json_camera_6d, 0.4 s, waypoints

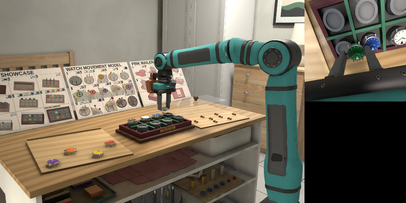R 57 26 1541, -1 97 23, -78 13 -62, 43. Base. Camera 485, 1 -97 -23
{"arm": {"position": [0.057, 0.026, 1.541], "rotation": [0.630, 0.185, -0.754, -0.777, 0.134, -0.615], "gripper": 0.043}, "base": [0.000, 0.000, 0.000]}

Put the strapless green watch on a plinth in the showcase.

{"arm": {"position": [0.083, 0.036, 1.569], "rotation": [0.639, 0.183, -0.748, -0.769, 0.144, -0.622], "gripper": 0.040}, "base": [0.000, 0.000, 0.000]}
